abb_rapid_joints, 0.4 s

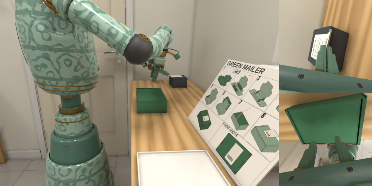R joints 56 27 -62 100 109 -112 105, 418 -66 160, -14 27 -95, -11 -96 -26, 40. L joints 55 43 -80 44 -10 39 -23, 637 350 90, 74 -55 -39, -43 6 -90, 1. Torso joints 384. Base. Camera 188 -922 346, 17 94 -29, 98 -18 0
T_ROB_R: MoveAbsJ [56.4,26.7,-62.3,99.6,108.5,-112.1,104.6], vmax, fine, tool0;
T_ROB_R: g_MoveTo 40.4;
T_ROB_L: MoveAbsJ [55.4,43.3,-80.3,43.6,-9.6,39.0,-23.4], vmax, fine, tool0;
T_ROB_L: g_MoveTo 0.8;
Set_torso [383.6];
Set_base [0.0,0.0,0.0];

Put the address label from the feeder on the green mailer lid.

T_ROB_R: MoveAbsJ [56.5,26.8,-62.3,100.0,108.6,-112.1,104.8], vmax, fine, tool0;
T_ROB_L: MoveAbsJ [50.8,44.3,-73.6,46.2,-7.1,39.3,-31.8], vmax, fine, tool0;
T_ROB_L: g_MoveTo 0.4;
